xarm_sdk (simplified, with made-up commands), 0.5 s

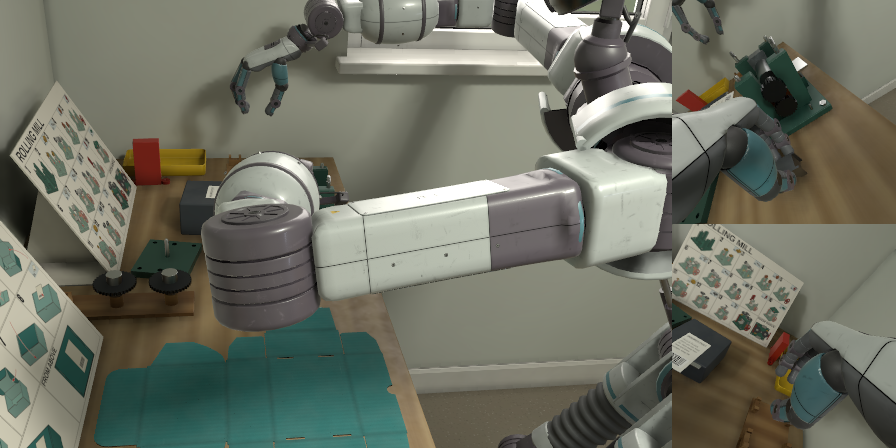R 777 -481 206, 13 4 -99, 96 26 13, 35, tips 21 31 153, 34 86 155, 9 86 155. L 594 -98 40, -1 0 -100, -33 94 1, 21, tips 21 -37 153, 34 -78 155, 9 -79 154. Base. Camera 295 1070 758, 16 -87 -47, -98 -21 5
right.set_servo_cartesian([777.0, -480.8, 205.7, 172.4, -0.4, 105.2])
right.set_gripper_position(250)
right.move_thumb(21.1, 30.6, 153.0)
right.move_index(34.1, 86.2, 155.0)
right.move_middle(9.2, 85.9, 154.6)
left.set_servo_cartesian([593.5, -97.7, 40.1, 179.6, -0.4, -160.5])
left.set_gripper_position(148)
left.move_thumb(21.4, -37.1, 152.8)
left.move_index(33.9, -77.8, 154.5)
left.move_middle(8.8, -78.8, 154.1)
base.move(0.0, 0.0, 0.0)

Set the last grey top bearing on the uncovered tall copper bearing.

right.set_gripper_position(253)
right.move_thumb(21.0, 30.6, 153.0)
right.move_index(34.1, 86.7, 155.0)
right.move_middle(9.2, 86.3, 154.6)
left.set_servo_cartesian([593.5, -97.8, 51.5, 179.6, -0.4, -160.5])
left.set_gripper_position(41)
left.move_thumb(24.5, -67.9, 141.3)
left.move_index(31.5, -61.0, 149.6)
left.move_middle(8.0, -64.3, 147.6)
